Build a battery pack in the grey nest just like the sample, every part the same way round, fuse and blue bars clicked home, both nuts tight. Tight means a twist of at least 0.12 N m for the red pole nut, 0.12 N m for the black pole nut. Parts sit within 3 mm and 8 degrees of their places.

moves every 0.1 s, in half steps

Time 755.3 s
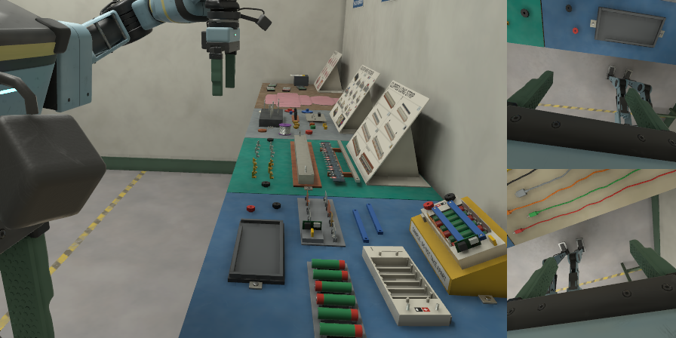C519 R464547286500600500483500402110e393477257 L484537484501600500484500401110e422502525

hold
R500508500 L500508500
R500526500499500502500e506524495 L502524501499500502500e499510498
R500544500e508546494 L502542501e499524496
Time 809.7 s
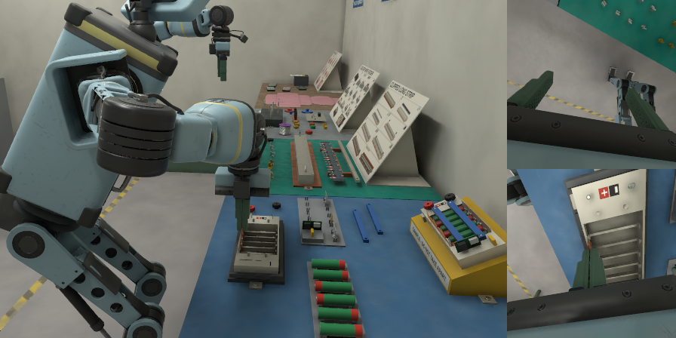C519 R495607455499600499600500492000e459538389 L471551650500600500516500401110e399513669

R500510500
R500506500
hold
hold
R500502500500500500514
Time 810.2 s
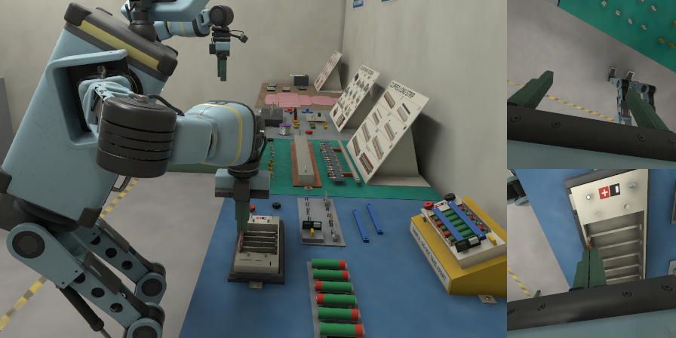C519 R495607455500600499600500492000e459539389 L471551650500600500516500401110e399513669

hold
hold
hold
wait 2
R500482500
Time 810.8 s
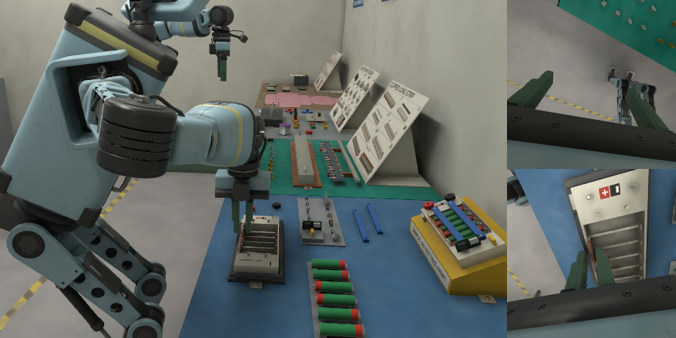C519 R495607455499600499600500492014e459539389 L472551650500600500516500401110e399513669

R507468504
R540476518e539482518
R578492534e572476538
R596500541e583478550
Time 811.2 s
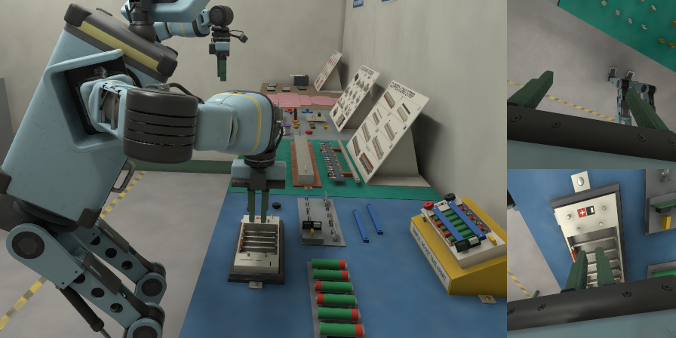C519 R506603460499600499600500492014e467536393 L471551650500600500516500401110e399514669

R598502544e581484558
R598500544e573488557
R597500546e568490560
R597500546e563494563
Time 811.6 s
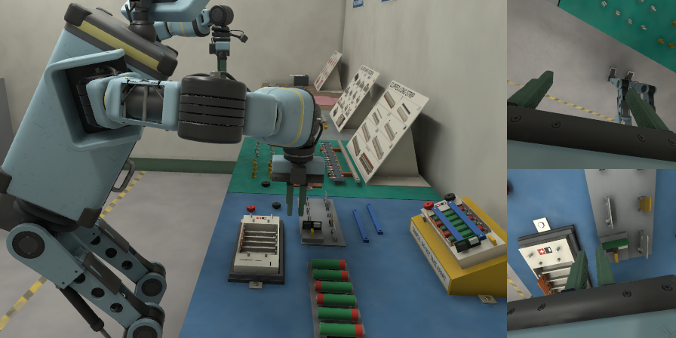C519 R527603470499600499600501492014e483533406 L471551650500600501516501401110e399513669

R596502543500500500500e558498565
R596508541e556502571
R589514539e548506569
R553512524
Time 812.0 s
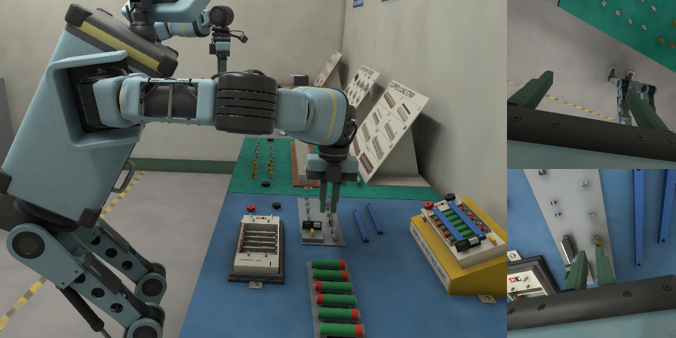C519 R546605478498600500600502492014e496533421 L472551650500600500516500401110e399514669

hold
R501500498
hold
R500504500
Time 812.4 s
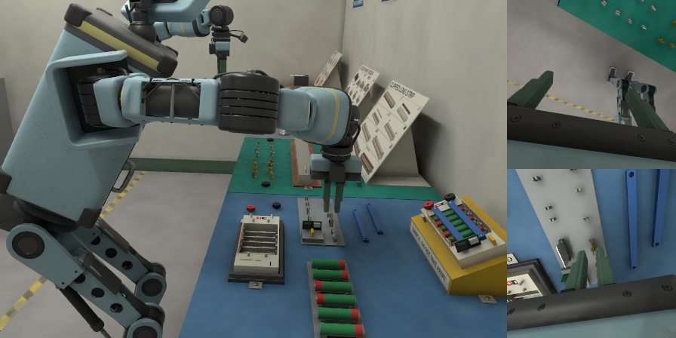C519 R547605478499600500600501492014e497533423 L471551650500600500516500401110e399514669

R502516501
R502526499
R502520499
R502508501501500498500
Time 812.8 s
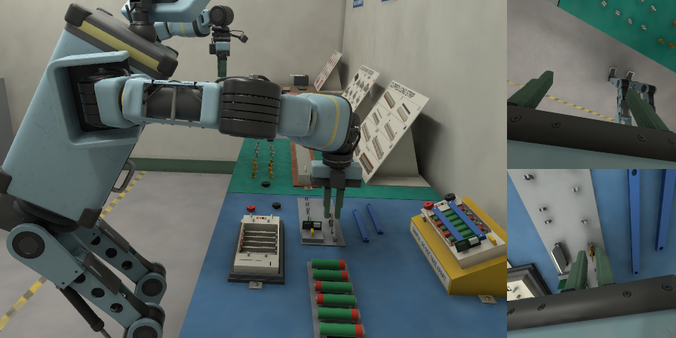C519 R547609478499600500600501492014e497535423 L472551650500600500516500401110e399514669

R500500500
hold
hold
R500500500500500500486
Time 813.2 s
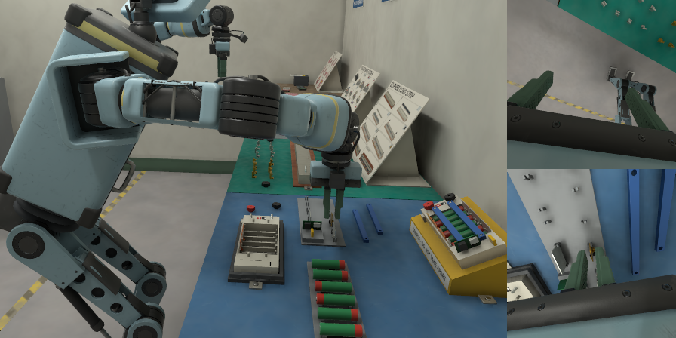C519 R547609478500600500600500492014e497535423 L472551650500600500516500401110e399514669

hold
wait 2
R502500501
hold
hold
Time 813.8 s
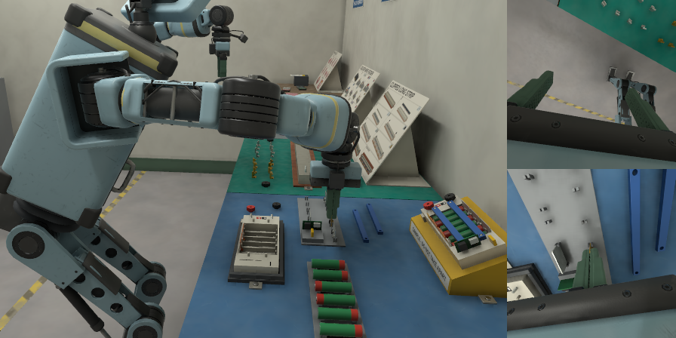C519 R547609478499600500600501492000e497535423 L471551650500600500516500401110e399514669

R502488501
R496472499
R471446491500500500500
R441430482
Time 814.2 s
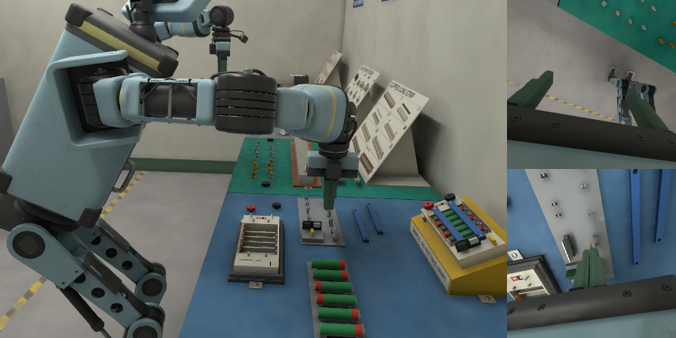C519 R543601477499600500600501492000e496533420 L472551650500600500516500401110e399514669

R418438475499500502500e456468443 Le498500499
R404458471e452478444
R395480468501500504500e444492437
R389494467500500506500
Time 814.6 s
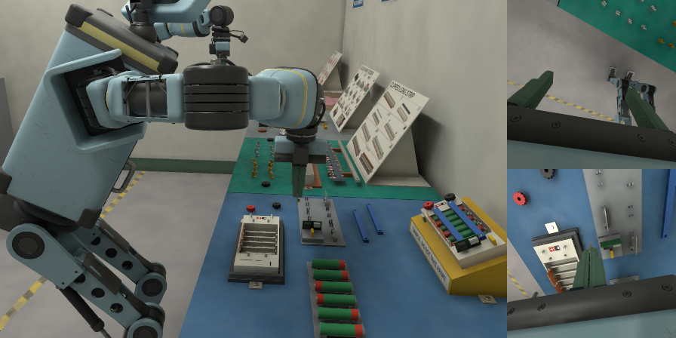C519 R522593471498600500600502492000e485528408 L472551650500600500516500401110e399514669

R387502466
R390510469501500504500
R400534472501500504500
R415556477
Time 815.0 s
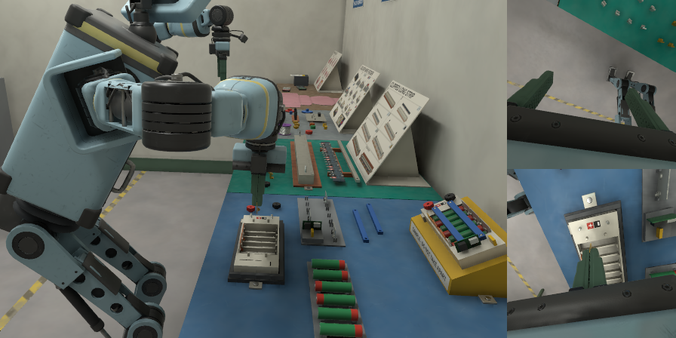C519 R500598465496600500600504492000e472533396 L471551650500600500516500401110e399513669

R450542487499500504500
R483514495
Re502492501
hold
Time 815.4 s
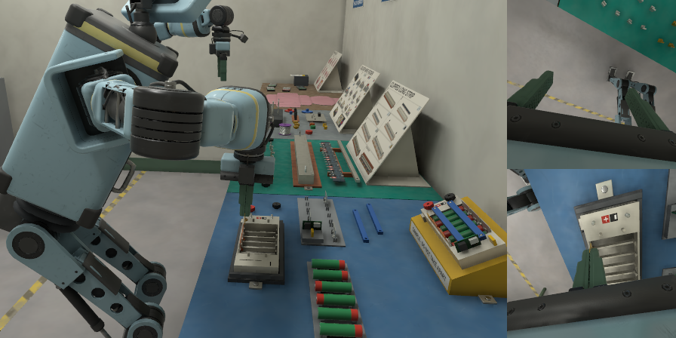C519 R496601464495600499600505491000e469535394 L472551650500600500516500401110e399513669

hold
R500502500501500502500
R500506500502502509500
R500508500500502515500
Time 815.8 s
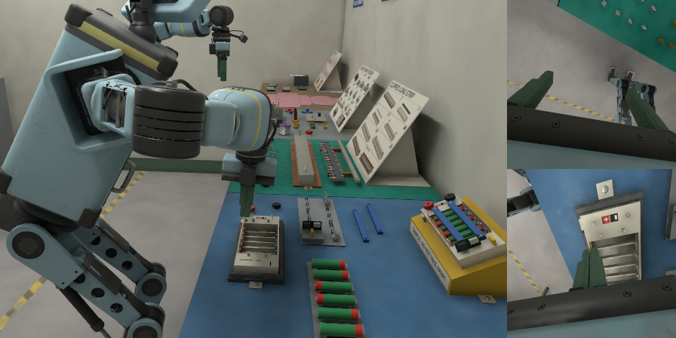C519 R496602464491600500599509491000e469534394 L471551650500600500516500401110e399513669

R498508501500502513500
R496504501
R496504501
R498506499
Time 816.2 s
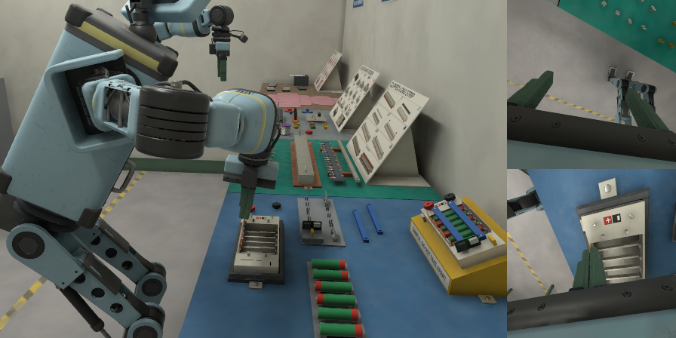C519 R496603464487599501599513490000e470535395 L471551650500600500516500401110e399513669

R500508500499500498500
R498510499499498496500
R498512499500498494500
R500512500500500494500
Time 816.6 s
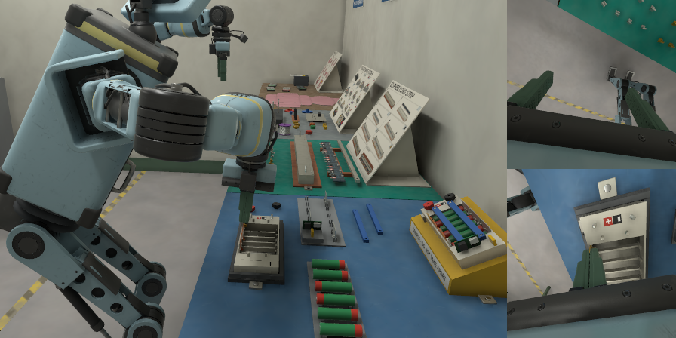C519 R495606464490600500599509491000e470536395 L472551650500600500516500401110e399513669

R499512502
R500510500
R500508500
hold
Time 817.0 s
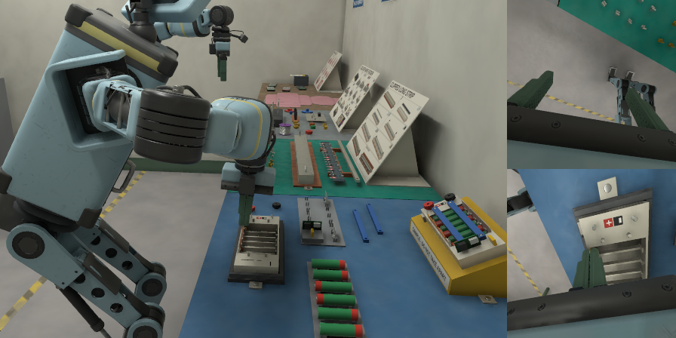C519 R495607464491600500599509490000e470536395 L471551650500600500516500401110e399513669

hold
R500502500501500498514
hold
hold
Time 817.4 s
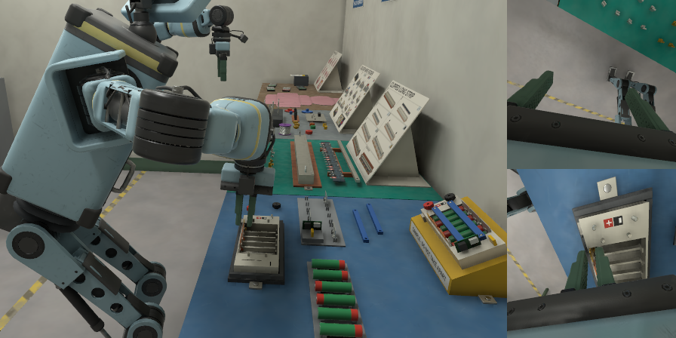C519 R495608464492600500599508490014e470536395 L471551650500600500516500401110e399513669

hold
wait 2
R500482500
R506468500
R540476499
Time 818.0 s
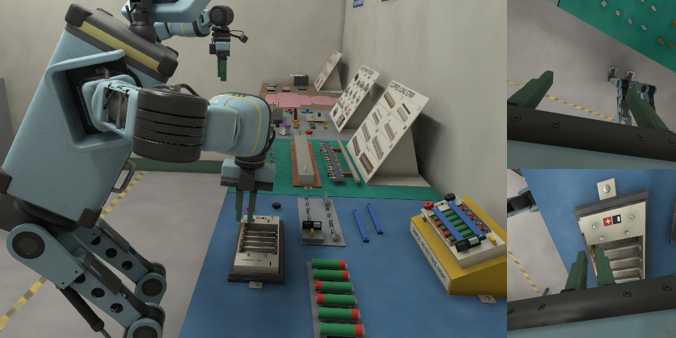C519 R496604464492600500599508490014e470536395 L472551650500600500516500401110e399513669

R576492498499500498500
R592500498499500496500e536488525
R594500499e536486527
R594500499499500496500e538492532
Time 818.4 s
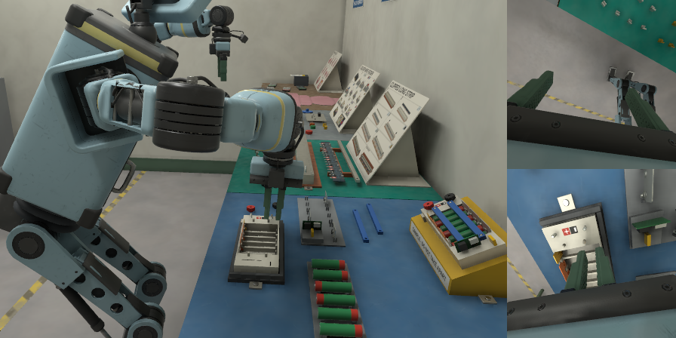C519 R514603463494600500599506490014e477533400 L472551650500600500516500401110e399513669

R595500497500498494500e536496532
R595502497500498494500e534496531
R594502499500500494500e539498539
R592506498e537502538
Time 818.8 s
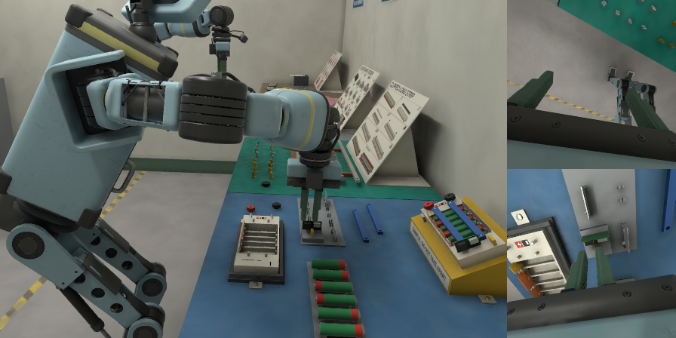C519 R534603463497600500600503491014e485533407 L472551650500600500516500401110e399513669

R584510498499500496500e536506540
R551512498e520508523
R519504499e506498508
Re500498500
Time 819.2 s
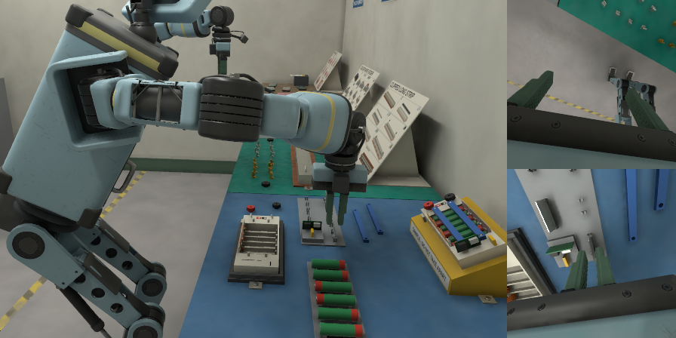C519 R545605462499600500600501491014e490534413 L472551650500600500516500401110e399513669

R500498500501500498500
hold
R500500500
R500516500
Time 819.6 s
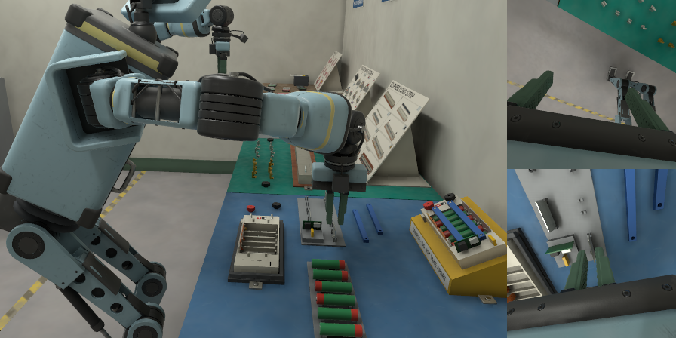C519 R546605462500600500600500491014e490533412 L472551650500600500516500401110e399513669

R500528500
R500522500
hold
hold
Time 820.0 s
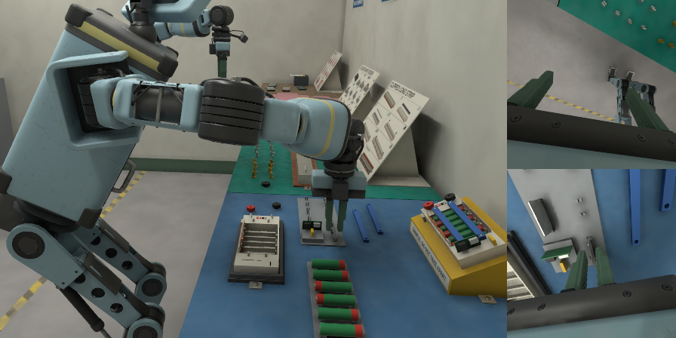C519 R546609462500600500600500491014e490535413 L472551650500600500516500401110e399513669

R498500499498500499486
hold
R500500500
hold
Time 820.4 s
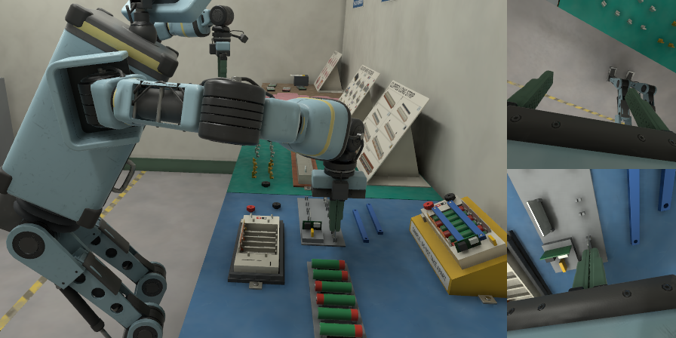C519 R546609462500600499600500491000e490535413 L472551650500600500516500401110e399513669

hold
hold
R498488501
R492474498
R471456479
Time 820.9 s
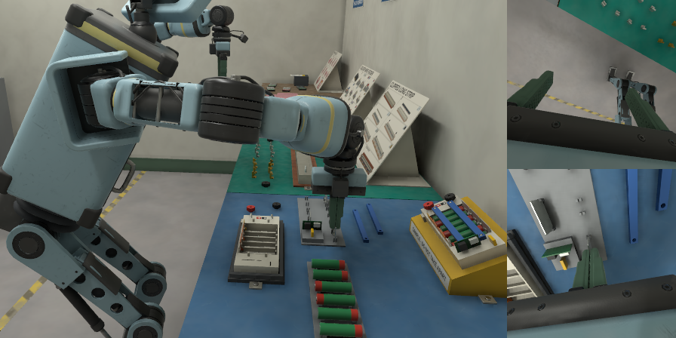C519 R546607462500600499600499491000e490534412 L472551650500600500516500401110e399513669

R442450457500500500500
R425464444501500496500
R418486438
R416498437501500498500e412510432
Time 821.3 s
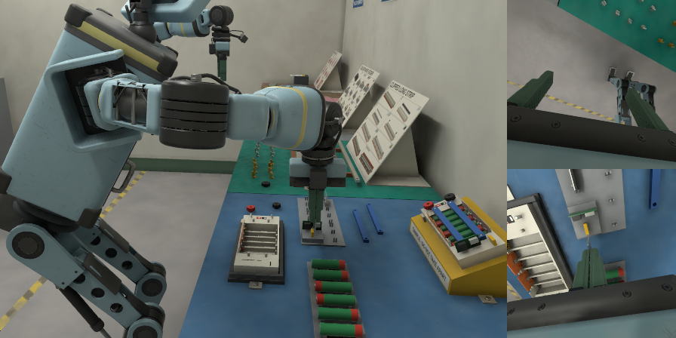C519 R531599451502600499600498491000e475533399 L471551650500600500516500401110e399513669

R418500438499500498500e408514439
R418508438499500498500e402522445
R423514444501500498500
R452510465
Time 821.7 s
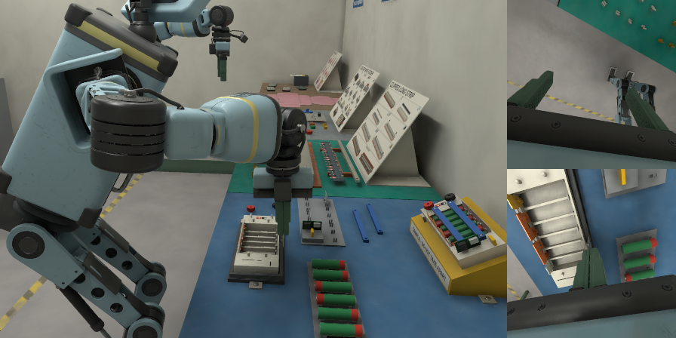C519 R513601438505600499600495491000e454538387 L471551650500600500516500401110e399513669

hold
hold
hold
R500502500
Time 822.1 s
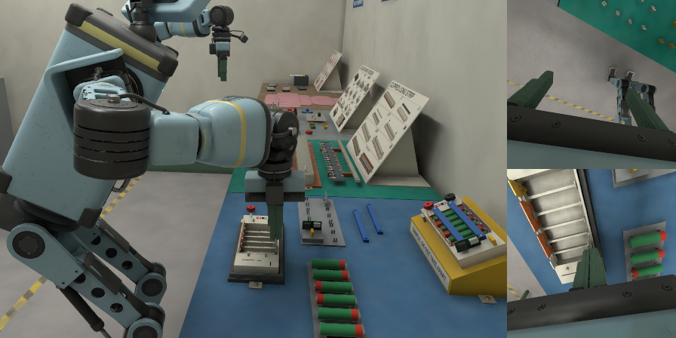C519 R511601437505600499600495491000e452539386 L472551650500600500516500401110e399513669

R501506498
R502510499498500499500
R504508499
R506504500
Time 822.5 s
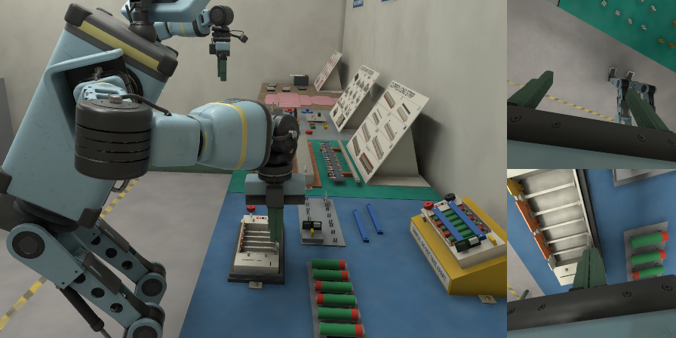C519 R512603437505600498600495491000e453539386 L472551650500600500516500401110e399513669

R504502499
R502506501
R500508500499500502500
R500510500501500504500
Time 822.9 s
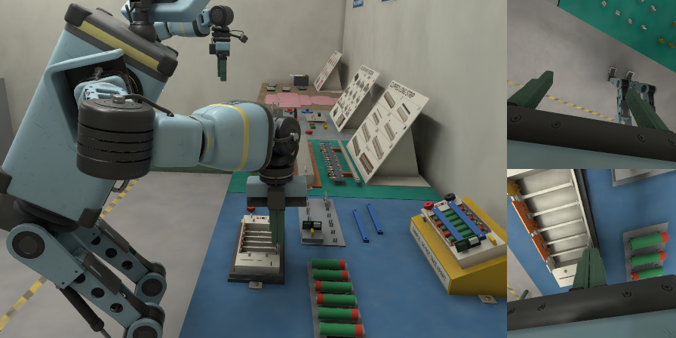C519 R512604437504600498600496491000e453539387 L471551650500600500516500401110e399513669

R500512500500500506500
R500512500500500506500
R500510500500500506500
R500510500
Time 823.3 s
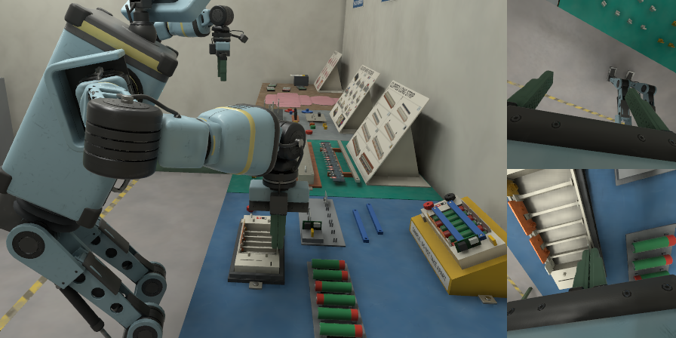C519 R512606437500600498600500491000e455539387 L472551650500600500516500401110e399513669

R500510500
hold
hold
hold
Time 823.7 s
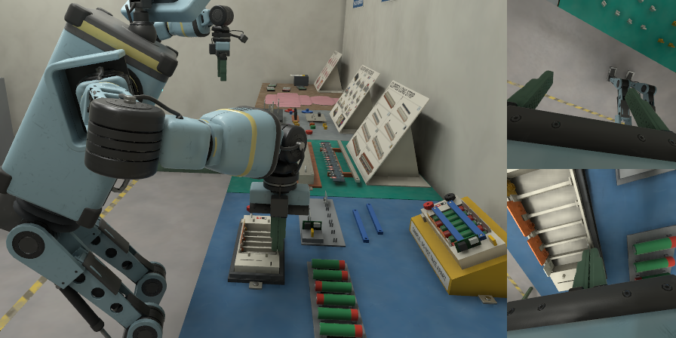C519 R512607437499600498600501491000e456539388 L471551650500600500516500401110e399513669

R500502500500500500514
hold
hold
hold
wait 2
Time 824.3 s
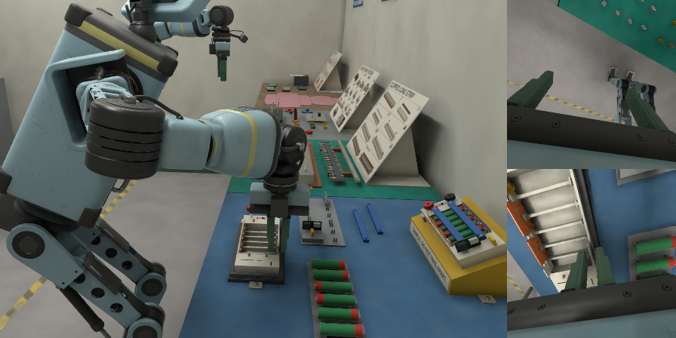C519 R512608437499600498600501491014e456539388 L472551650500600500516500401110e399513669

R500482500
R504468507
R521474542
R541492579e584476540
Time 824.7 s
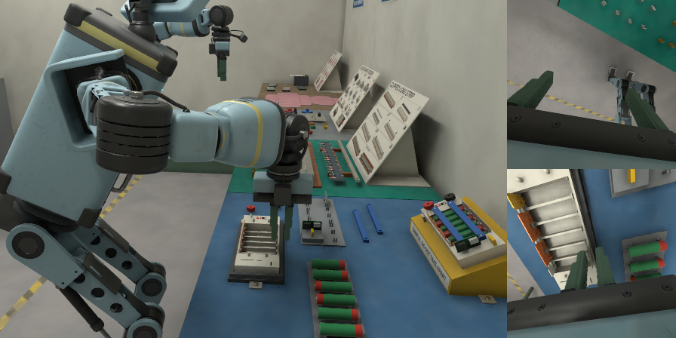C519 R515603442499600499600501492014e459538389 L471551650500600501516500401110e399513669

R552500599e602472558
R551500601e596478564
R549500600e589486571
R550500598e582488575
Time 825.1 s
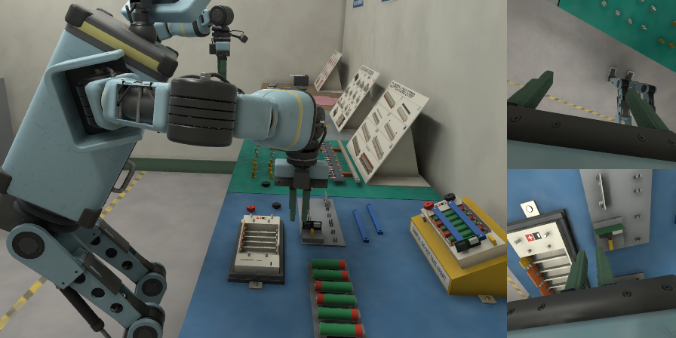C519 R527603464499600498600501491014e480533403 L471551650500600501516500401110e399513669

R550508597502500499500e573494576
R546514591e563498575
R529510557
R511502520
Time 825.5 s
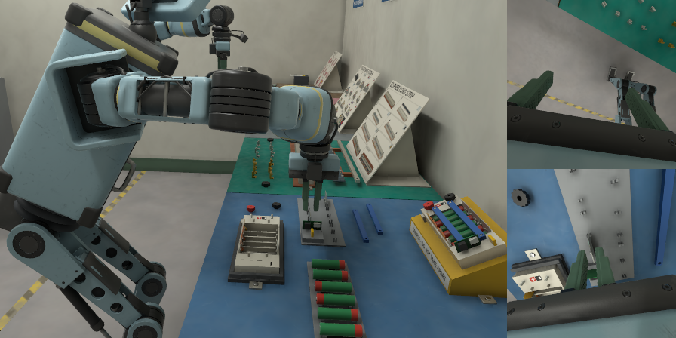C519 R535605480499600499600501491014e493532417 L472551650500600500516500401110e399513669

hold
hold
hold
hold
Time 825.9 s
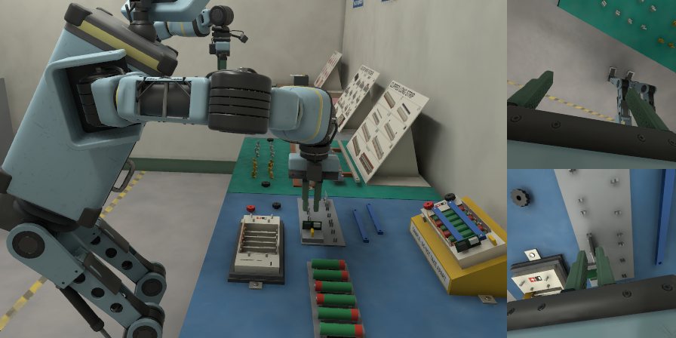C519 R535605479500600499600500491014e493532417 L472551650500600500516500401110e399513669

R500516500
R500528500
R498522499
R500506500
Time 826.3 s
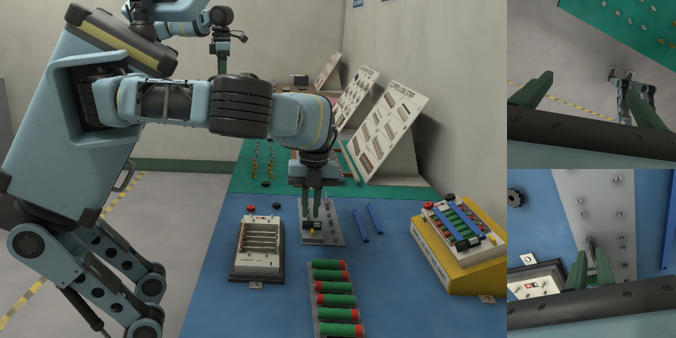C519 R534609479500600499600500491014e494534418 L472551650500600500516500401110e399513669

hold
R500500500500500500486
hold
hold
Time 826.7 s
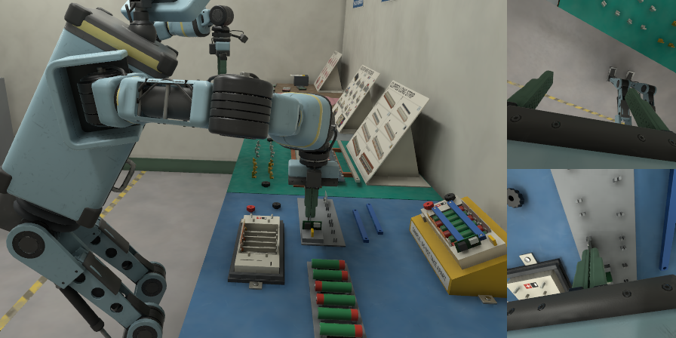C519 R535609479500600499600500491000e494534418 L472551650500600500516500401110e399513669

hold
hold
hold
R500478500
R497458495
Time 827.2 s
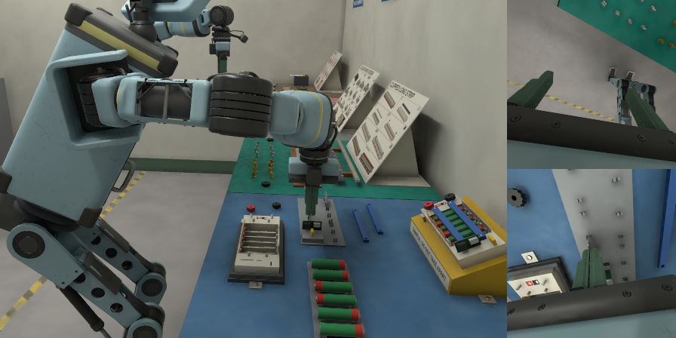C519 R535606479500600499600500492000e494533418 L472551650500600500516500401110e399513669

R481446473
R463450449501500498500
R454468432501500496500
R448488424
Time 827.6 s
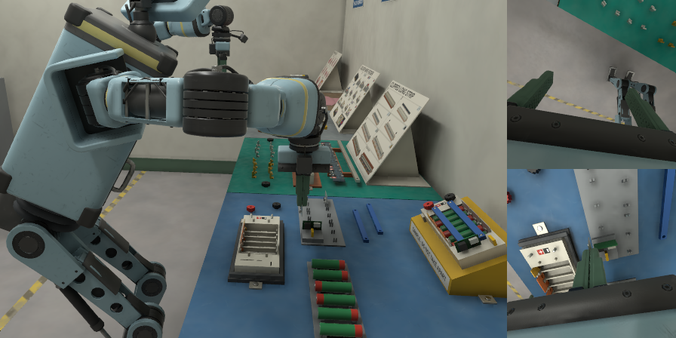C519 R526598468502600500600498492000e485531407 L471551650500600500516500401110e399513669

R446498421499500498500
R448504424499500496500
R449516426
R453526434499500498500
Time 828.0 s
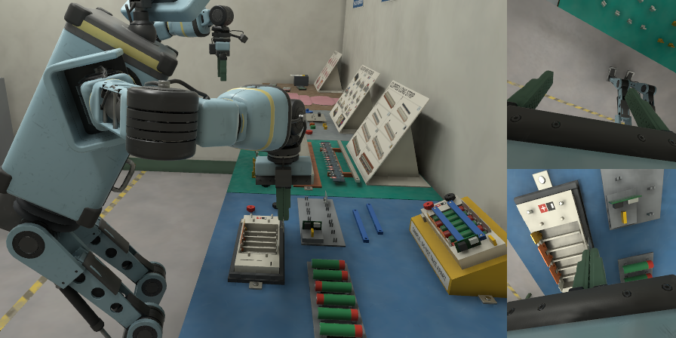C519 R515600452504600500600496492000e467535393 L471551650500600500516500401110e399513669

R472520460
R491508489
hold
hold
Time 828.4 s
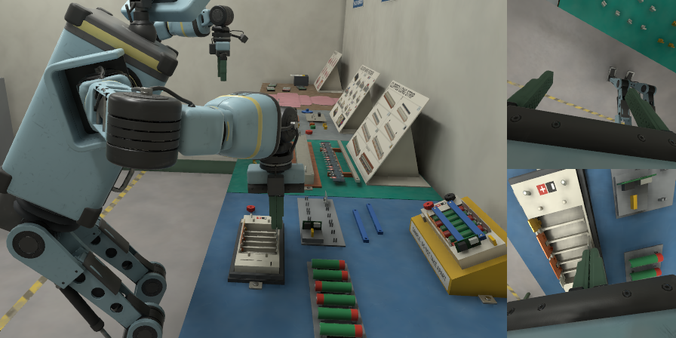C519 R513602449505600499600495492000e462537390 L472551650500600500516500401110e399513669

R500502500
R501504498
R501508498
R502508501
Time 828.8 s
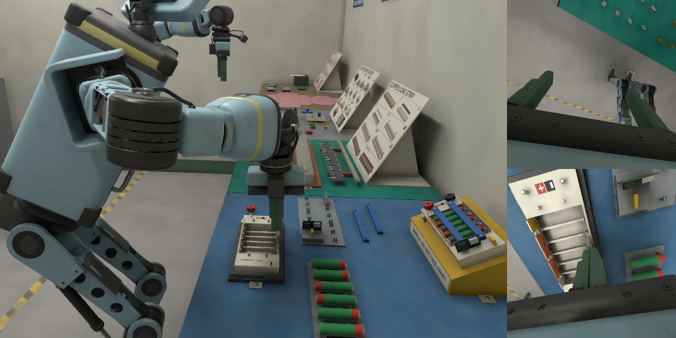C519 R513603448505600499600495492000e462537390 L472551650500600500516500401110e399513669

R504504501
R504504499
R502506499
R500510500499500502500
